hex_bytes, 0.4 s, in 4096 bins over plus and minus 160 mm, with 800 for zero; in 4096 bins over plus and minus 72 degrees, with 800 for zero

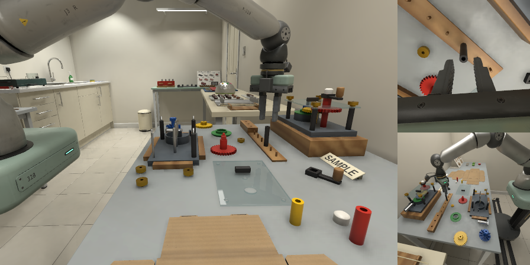R 209 129 613, 0 100 0, 74 0 -67, 28. Base. Camera 1029, 0 28 96, 100 1 0

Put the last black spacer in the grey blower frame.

8028008C0800800800BEA800800800
